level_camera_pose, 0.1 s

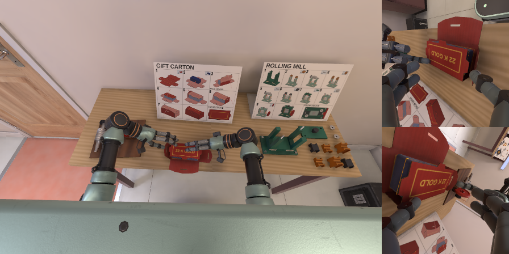R 14 670 298, -87 49 8, -48 -78 -40, 78, tips 0 -47 145, 12 48 147, -12 48 147. L -102 661 303, 72 69 -6, -69 72 7, 78, tips 0 47 145, 12 -47 146, -12 -48 147. Base. Camera 1543, 0 86 51, 100 0 0
R503667324413549508452422460078t500500500i500500500m500500500 L475665326572569494431572507078t500500500i500500500m500500500 B500500500

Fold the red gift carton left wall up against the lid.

R504669324413549507452421461097t500481498 L479664325574566493434575507076t500498501
